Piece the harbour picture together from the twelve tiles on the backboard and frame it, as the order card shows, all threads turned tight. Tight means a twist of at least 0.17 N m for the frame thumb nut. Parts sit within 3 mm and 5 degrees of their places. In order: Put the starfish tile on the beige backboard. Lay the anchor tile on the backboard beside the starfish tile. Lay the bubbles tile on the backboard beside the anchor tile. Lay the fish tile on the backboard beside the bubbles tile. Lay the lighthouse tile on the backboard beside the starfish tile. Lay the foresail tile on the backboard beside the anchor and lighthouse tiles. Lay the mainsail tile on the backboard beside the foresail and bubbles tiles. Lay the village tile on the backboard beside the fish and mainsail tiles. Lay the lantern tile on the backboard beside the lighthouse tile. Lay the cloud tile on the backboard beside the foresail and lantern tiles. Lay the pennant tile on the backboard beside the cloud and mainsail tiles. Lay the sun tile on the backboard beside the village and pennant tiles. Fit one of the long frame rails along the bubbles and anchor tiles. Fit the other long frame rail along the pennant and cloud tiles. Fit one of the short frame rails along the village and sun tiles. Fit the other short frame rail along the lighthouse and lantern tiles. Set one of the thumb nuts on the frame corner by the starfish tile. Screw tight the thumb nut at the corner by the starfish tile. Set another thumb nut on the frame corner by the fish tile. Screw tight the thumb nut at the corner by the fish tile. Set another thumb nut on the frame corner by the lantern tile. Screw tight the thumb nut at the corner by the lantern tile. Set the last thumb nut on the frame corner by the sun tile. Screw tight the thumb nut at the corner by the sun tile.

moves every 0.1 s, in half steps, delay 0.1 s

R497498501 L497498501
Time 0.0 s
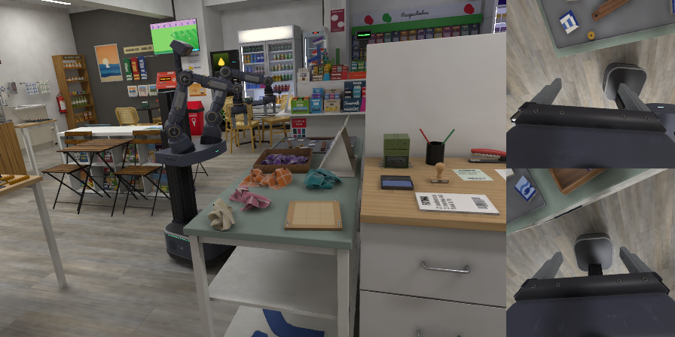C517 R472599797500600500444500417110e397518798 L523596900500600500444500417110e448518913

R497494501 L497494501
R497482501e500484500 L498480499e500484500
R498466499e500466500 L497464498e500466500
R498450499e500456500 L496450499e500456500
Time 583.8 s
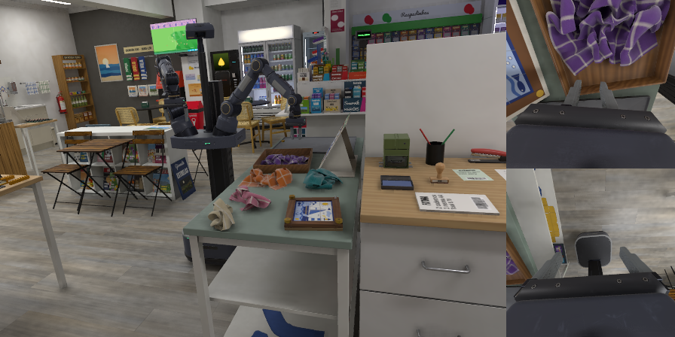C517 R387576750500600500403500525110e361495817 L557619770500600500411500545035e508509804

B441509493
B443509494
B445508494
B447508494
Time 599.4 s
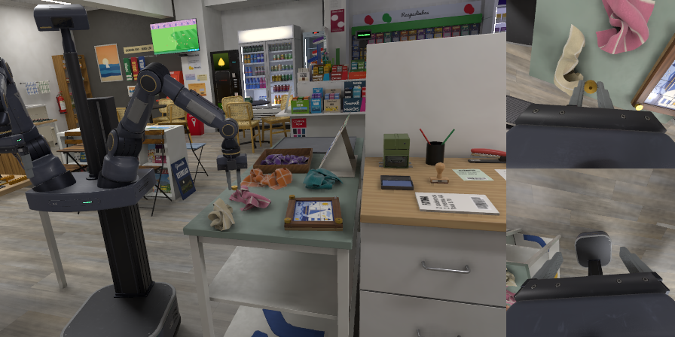C517 R309575501500600500400500506110e270495566 L473618561500600499600500502023e412511562

B538492504
B536492503
B532493503
B529494503
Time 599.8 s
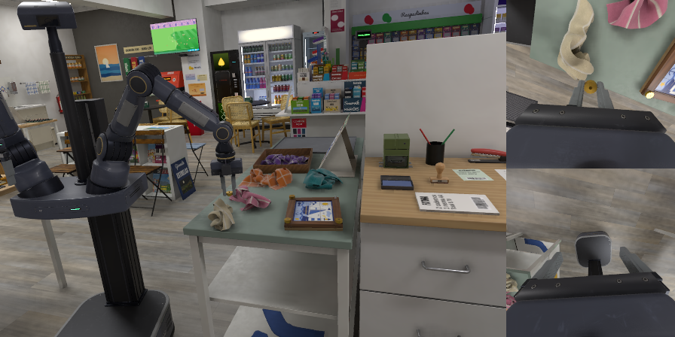C517 R305576485500600500400500505110e267495550 L470618547500600499600500503023e408511548

B526495503
B523495503
B519496502
B516497502
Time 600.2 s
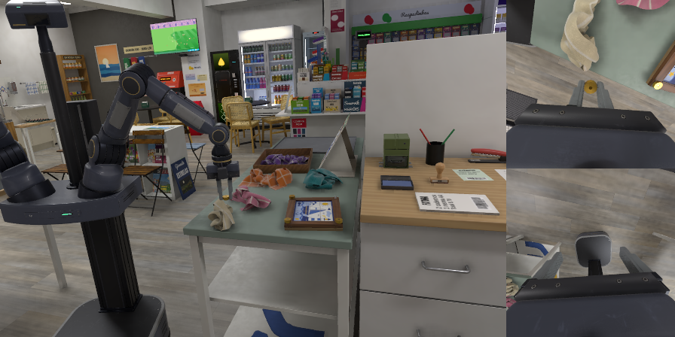C517 R304576476500600500400500504110e265495542 L468619540500600499600500504023e407511541

B512498501
B509498501
B506498500
hold
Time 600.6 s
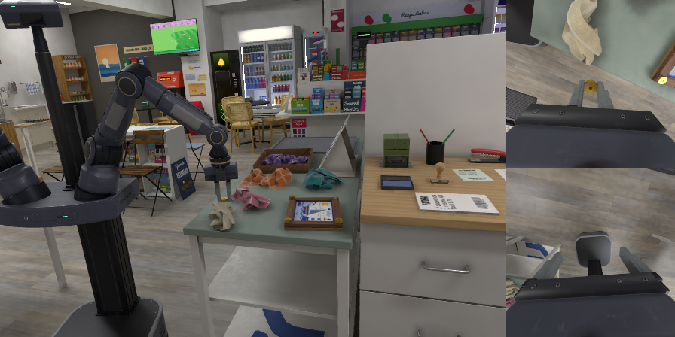C517 R303576471500600500400500504110e264495536 L467618535500600499600500504023e405511535

B503501502
B507503507
B514504512
B520506517
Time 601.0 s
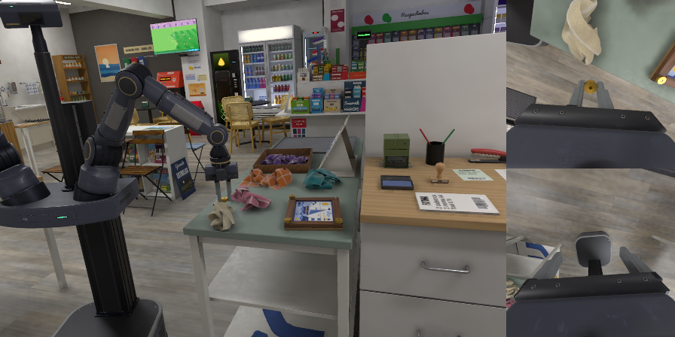C517 R305575470500600500400500502110e264495534 L468618536500600499600500506023e406511534

B526508521
B531510525
B536512530
B542513535
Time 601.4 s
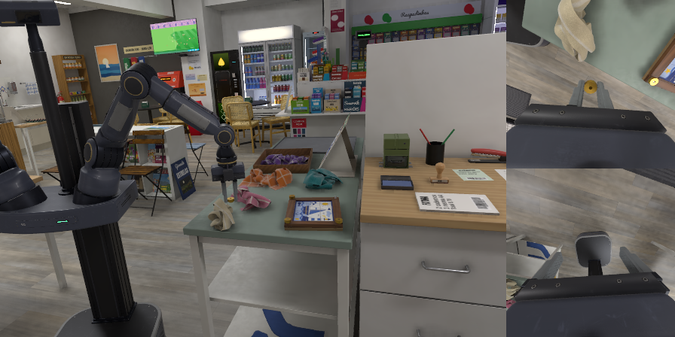C517 R318576456500600500400500495110e273495516 L475618534500600499599500513023e414511528

B547515539
B550516541
B554519545
L499498502502500501500 B557520548
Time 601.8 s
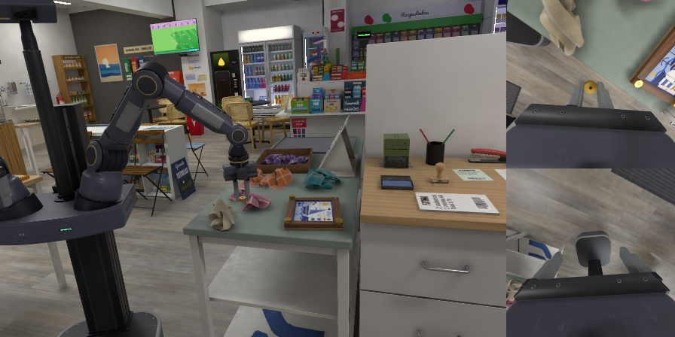C517 R337576439500600500401500484110e283495498 L485618534500600499597500524023e423511522

B562521552
B565522555
B566523555
B567523556
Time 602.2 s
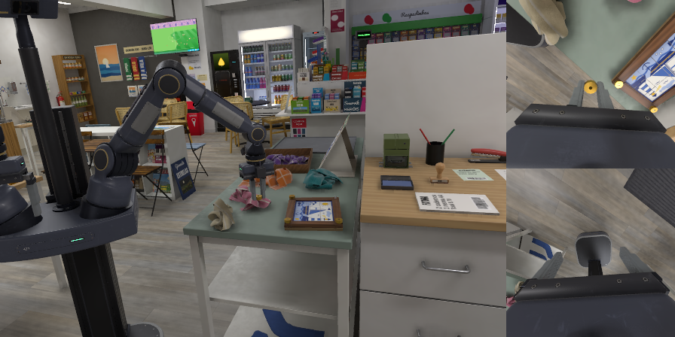C517 R367576419500600500405500469110e305495470 L499618536500600500592500538023e439511515

B569524558
L497498501 B571525560
B573526561
B573526561
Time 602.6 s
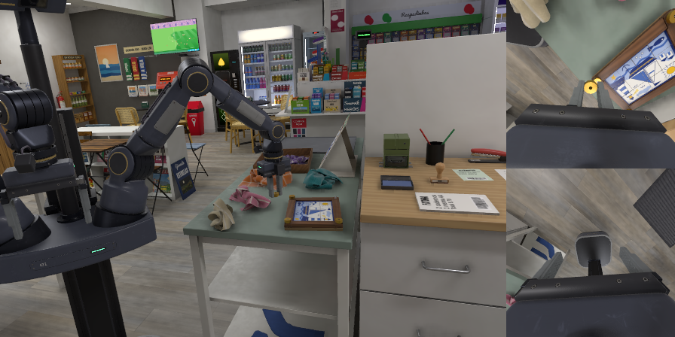C517 R409576401500600500413500451110e342495436 L516618541500600500583500555023e464511508

B572525561
B570524559
B570524559
B567523556
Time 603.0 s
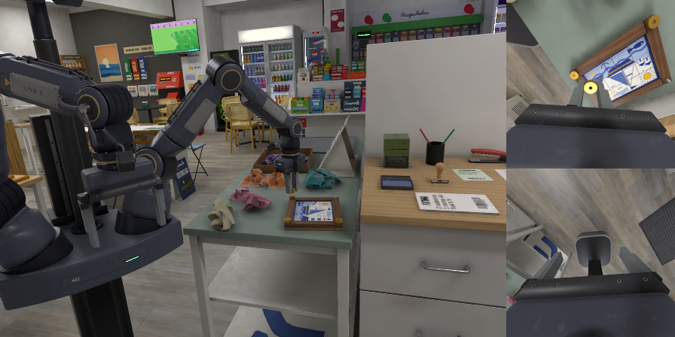C517 R445576393500600500421500438110e369495419 L529618547500600500574500568023e480511507

B564522554
B562522552
B558520548
B555519546
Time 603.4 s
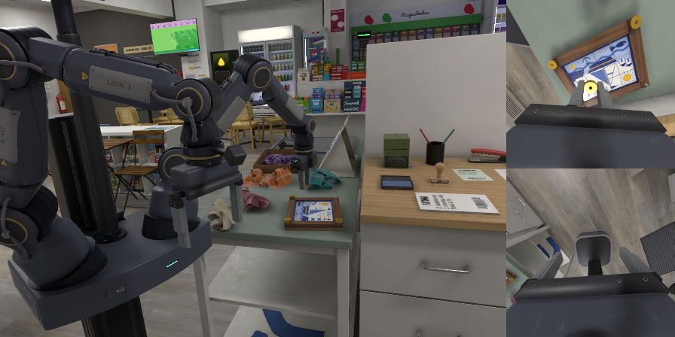C517 R487576390500600500433500425110e412495401 L543618557500600500560500580023e504511509

B551517543
B548516540
B543514535
B538512531
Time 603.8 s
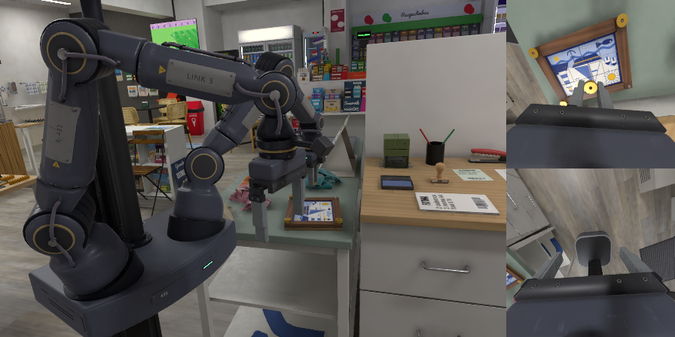C517 R512576392500600500442500419110e434495396 L550619564499600500552500586023e514511512

B533510528
B527508523
B522507519
B516505513
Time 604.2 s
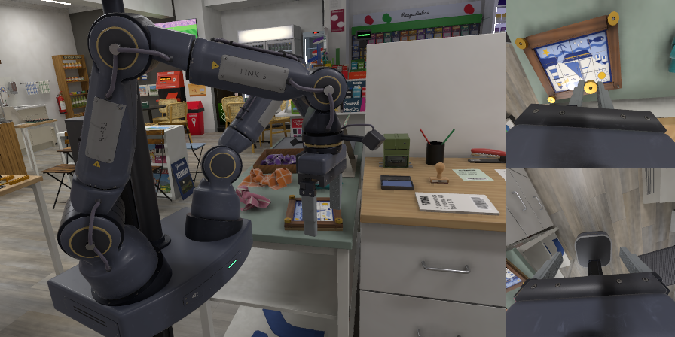C517 R530576395500600500448500415110e453495392 L554618569500600500545500589023e524511515

B511503508
B505501504
hold
hold
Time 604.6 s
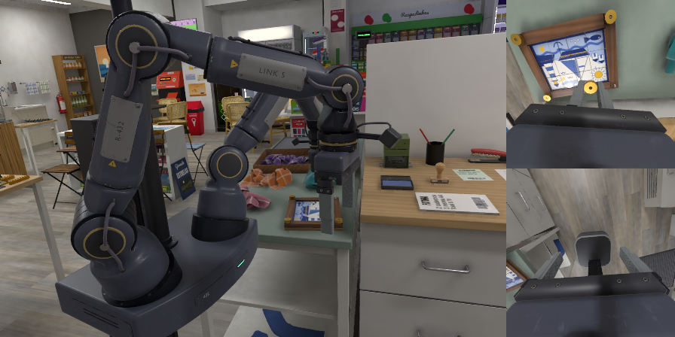C517 R535576396500600500450500413110e460495391 L555618571500600500543500590023e527511516

hold
hold
L502500501500496500500
L506502506500490500500
